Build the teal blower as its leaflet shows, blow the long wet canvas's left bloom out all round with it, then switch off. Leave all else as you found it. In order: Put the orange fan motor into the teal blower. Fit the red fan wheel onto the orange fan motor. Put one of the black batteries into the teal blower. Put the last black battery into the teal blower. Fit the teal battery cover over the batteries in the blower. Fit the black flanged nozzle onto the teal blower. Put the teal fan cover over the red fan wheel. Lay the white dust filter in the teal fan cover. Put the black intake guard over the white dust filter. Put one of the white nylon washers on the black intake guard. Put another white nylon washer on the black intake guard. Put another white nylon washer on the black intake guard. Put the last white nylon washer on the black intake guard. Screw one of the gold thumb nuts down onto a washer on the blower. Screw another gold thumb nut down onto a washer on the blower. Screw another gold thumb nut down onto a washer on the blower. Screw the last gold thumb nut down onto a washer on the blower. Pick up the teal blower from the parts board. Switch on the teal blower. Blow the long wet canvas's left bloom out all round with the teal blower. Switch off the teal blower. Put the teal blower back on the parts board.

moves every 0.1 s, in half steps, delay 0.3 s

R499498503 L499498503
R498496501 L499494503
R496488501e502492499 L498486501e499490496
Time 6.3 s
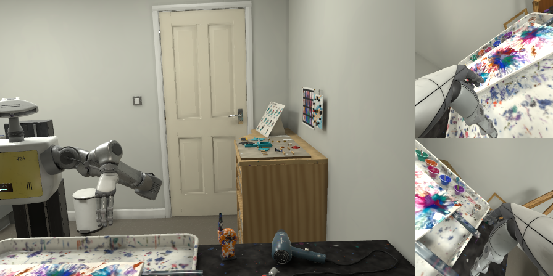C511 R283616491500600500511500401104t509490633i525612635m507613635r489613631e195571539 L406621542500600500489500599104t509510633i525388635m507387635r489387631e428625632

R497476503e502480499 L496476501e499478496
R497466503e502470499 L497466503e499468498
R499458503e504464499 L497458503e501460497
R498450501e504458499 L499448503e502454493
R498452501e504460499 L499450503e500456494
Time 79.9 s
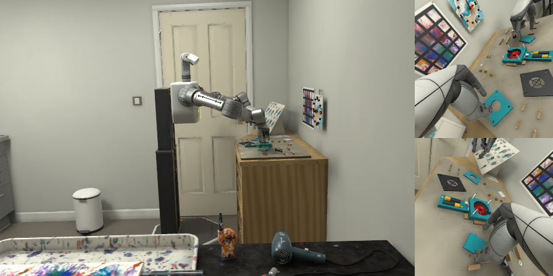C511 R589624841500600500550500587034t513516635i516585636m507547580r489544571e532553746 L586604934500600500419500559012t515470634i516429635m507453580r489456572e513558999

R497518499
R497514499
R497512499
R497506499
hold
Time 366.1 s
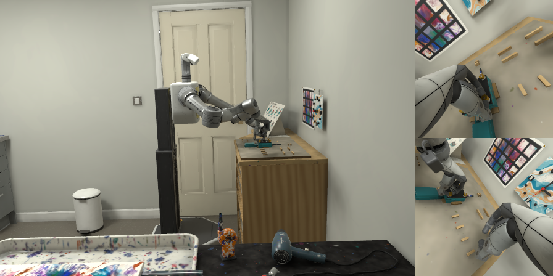C511 R584604809500600500583500556006t517535622i518567624m507547580r490544571e503561730 L588624863500600500401500485003t517463622i518435624m507452567r489453560e557582947

Lt498493498e537398492
Lt498493498e531396485
Lt498493498e526394476
Lt498493498e519398470
Lt498493498e514400459
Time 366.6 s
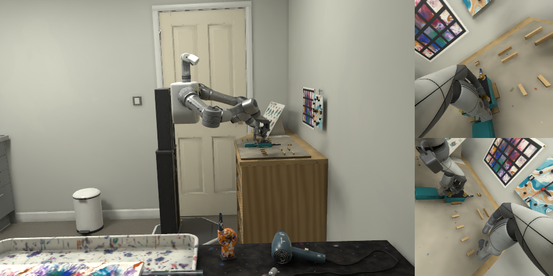C511 R584604809500600500583500556006t517535622i518567624m507547580r490544571e503561730 L588624863501600500401501485003t517463622i519435624m507452567r489453560e566562947

Re503502501 Lt498493498e507398453
L497498503501504502500t498493498e501404453
L499498503501538502500t498493498e497426491
L501498504498580501500t498493498
L500498506498602501500t498493498e492476577
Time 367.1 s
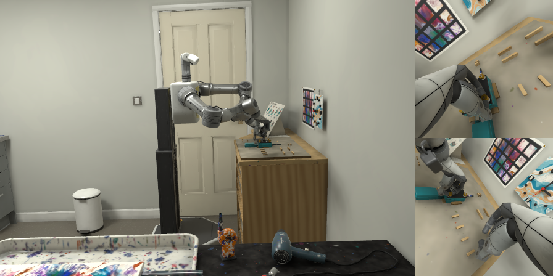C511 R584604809500600500583500556006t517535622i518567624m507547580r490544571e502561730 L587624862500600500401501485003t517463622i519435624m507452567r489453560e571534938

L500500506498608501500t498493497
L501500502498610501500t498493497i502508496
L501498502498610501500t498493497e490486539
L501498502498610501500t498493498
L501498502498610501500t498493498i501508497
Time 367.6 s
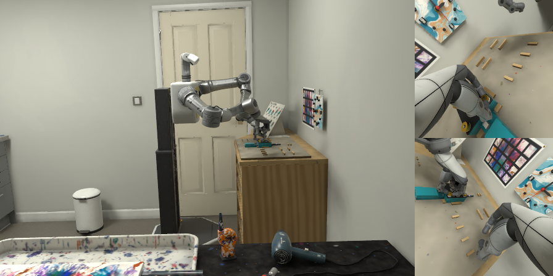C511 R584604809500600500583500556006t517535622i518567624m507547580r490544571e503561730 L588624863500600501414499552003t517463622i518435624m507452567r489453560e569521947

L501498502498608501500t498493498
L501498502498608501500t498493498
L502498499499610503500t498493498
L502498499499610503500t498494498e511540420
L499498498498610501500t498494498e510564425
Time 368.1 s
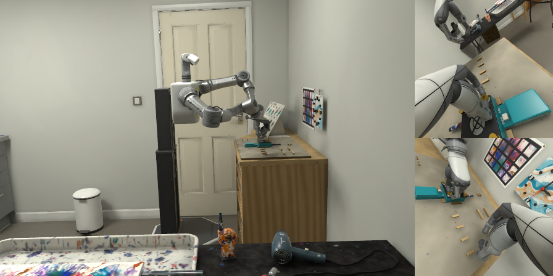C511 R584604809500600500583500556006t517535622i518567624m507547580r490544571e502561730 L588624862500600501510499600003t518463622i519435624m507452567r489453560e568516945

L500500500500608500500t498494498e505570422
L499500498500608500500t498493498e499566410
L497500499500608500500t498494498e493558405
L497500499500608500500t498494498e487550405
Re503504501 L497500499502608499500t498494498e483538413
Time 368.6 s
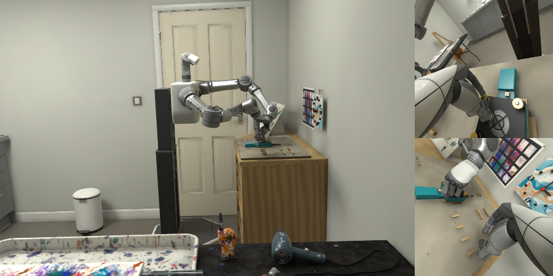C511 R584604809500600500583500556006t517535622i518567624m507547580r490544571e503561730 L588624862500600500586500552003t518463622i519435624m507452567r489453560e570526929

L496500499502610499500t498494498
L496500499500610500500t498494498i502509496
L496500499500610500500t498493498
L496500501499608498500t497493498
L496500501499608498500t497493497e490468478
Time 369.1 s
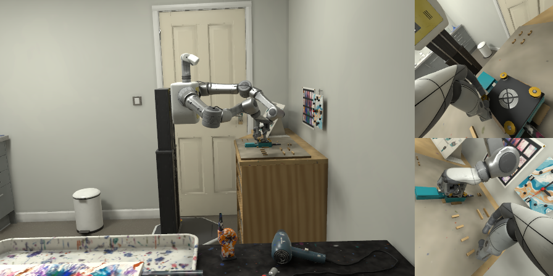C511 R584604809500600500583500556006t517535622i518567624m507547580r490544571e503561730 L588624862499600500589500454003t517463622i519435624m507452567r489453560e567534907

L496498501500608500500t497493497
L497498503500608500500t497493497
L497500503500608500500t497493497
L497498503500608500500t498492498e501460523
L497498503500608500500t498493498
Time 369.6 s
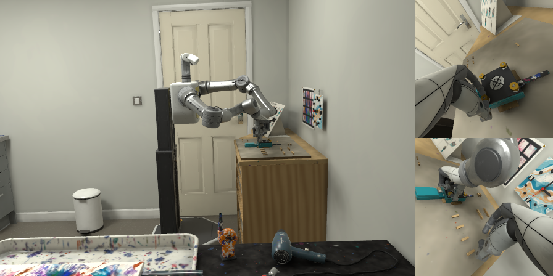C511 R584604809500600500583500556006t517535622i518567624m507547580r490544571e503561730 L587624862500600500507500400003t517463622i519435624m507452567r489453560e564523899

L497498503498606501500t498493498e510472547
L498498505498606501500t498492498i501507497e513474563
L499498504497606499500t498492498
L499498504497606499500t498492498
L499498503498606501500t498492497
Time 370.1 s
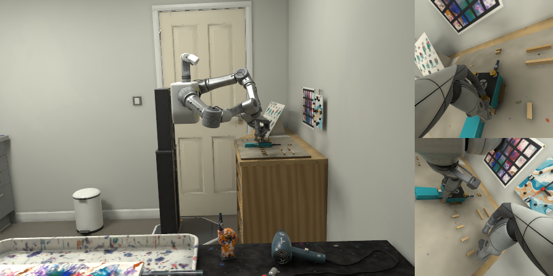C511 R584604809500600500583500556006t517535622i518567624m507547580r490544571e503561730 L587624862499600501418500443004t517463622i519436623m507452567r489453560e564510906

L499498503498604501500t498493497e502478556
L499498504498570501500t497493497i501508496
L498498505498526501500t497493498
Lt497494498
Lt497494498
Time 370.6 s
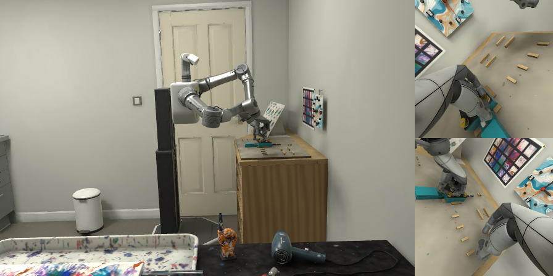C511 R584604809500600500583500556006t517535622i518567624m507547580r490544571e503561730 L588624863500600501408499540003t517463622i519435624m507452567r489453560e565502921

L499498503497498499500t497495498i501507497
Lt499498499i501503499
Lt500501500i500499500
hold
Lt500501500
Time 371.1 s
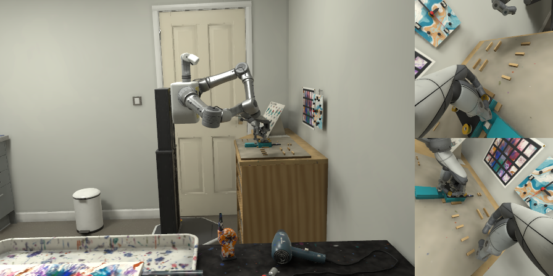C511 R584604808500600500583500556006t517535622i518567624m507547580r490544571e502561730 L588624863500600500414500551003t518463622i519435624m507452567r489453560e565501924

Lt500501500i500499500
Lt500502500i500498500
Lt500503500i500497500
Li500498500m500500501r500501501
Lm500501506r500502505
L497500503500496500500t500501500m500500507r500503507
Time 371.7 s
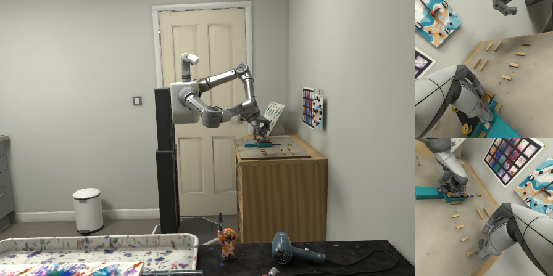C511 R584604809500600500583500556006t517535622i518567624m507547580r490544571e503561730 L588624863500600500414500551007t517465622i519432624m507452567r489453560e565501924

L496500501500462500500i499500500m499500507r500503507
L496498499500420500500m499500506r500501506e500518456
L496498499500398500500m500501505r500500504
L495498498502392499500m500501504
L496498499502392499500m500500502e498542439
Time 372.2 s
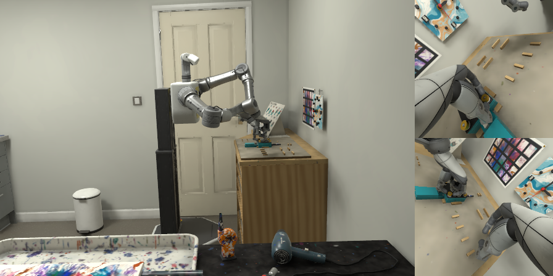C511 R584604809500600500583500556006t517535622i518567624m507547580r490544571e503561730 L588624863500600500405500532010t517467622i518430624m507452575r489457568e565503923

L496498499500392500500m500500501r500500501
L496500499500390500500
L496500499500390500500
L497500499500392500500
L499498498500392500500
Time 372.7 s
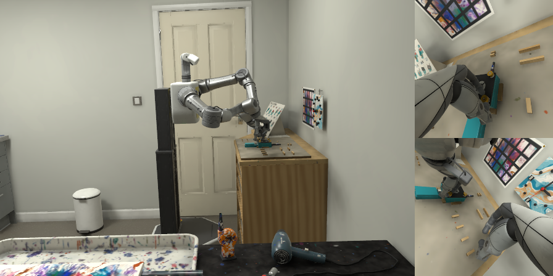C511 R584604809500600500583500556006t517535622i518567624m507547580r490544571e503561730 L587624862500600500422500437010t517468622i518430624m507453579r489456571e565512908

L500498500500392500500
L500498500500394500500
L500500500500394500500
L501500502498394501500
L501500502498392501500
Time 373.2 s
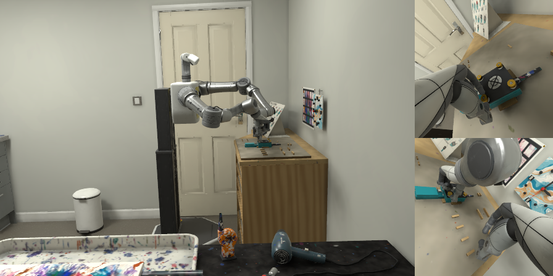C511 R584604809500600500583500556006t517535622i518567624m507547580r490544571e503561730 L587624861500600500515500401010t517468622i518430624m507453580r489456571e566528903

L501500504500392500500
L502500506499394498500e512528559
L500498506497394499500
L500498506497392499500
L500498506497392499500
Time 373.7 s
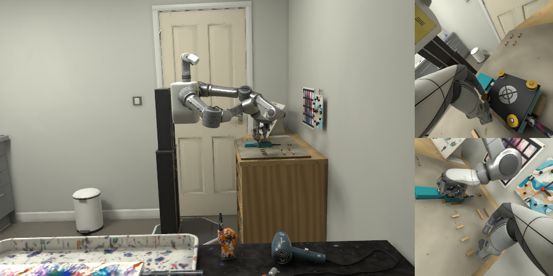C511 R584604809500600500583500556006t517535622i518567624m507547580r490544571e503561730 L588624861500600501592501461010t517468622i518430624m507453580r489456571e567543910

L500500506497392499500
L498498505497392499500
L498496505497392499500
L498498505497392497500
L496498506497392497500
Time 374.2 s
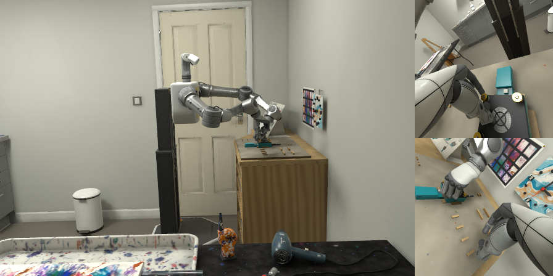C511 R584604809500600500583500556006t517535622i518567624m507547580r490544571e502561730 L589624862500600502581499558010t517468622i518430624m507453580r489456571e570545937

L495496504497392497500e494412532
L492496501497396497500
L489494498497402499500
L490492497497402499500e485344338
L498492501499396496500e474390342
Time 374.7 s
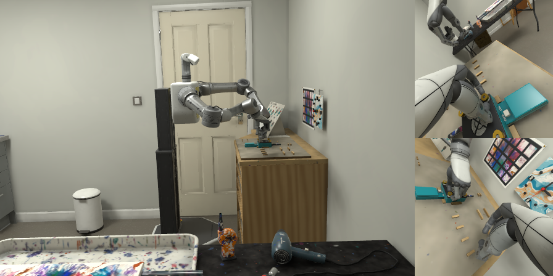C511 R584604809500600500583500556006t517535622i518567624m507547580r490544571e502561730 L588625863499600501483499599010t517468622i518430624m507453580r489456571e568523953

L504496511502392495500e475442376
L501498515504392494500e484484410
L498500513505392496500e497516442
L492502509505392496500e510544467
L487500506506422498500e512548485
